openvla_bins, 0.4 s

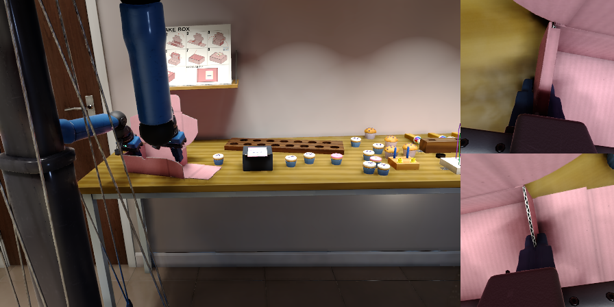R -213 18 1392, 17 77 62, 93 8 -35, 2. L -406 28 1474, 19 72 67, 94 7 -35, 14. Base. Camera 493, -4 -95 -31

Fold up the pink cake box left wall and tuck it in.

128 128 128 128 128 128 13 128 129 128 128 128 128 78 128 128 128
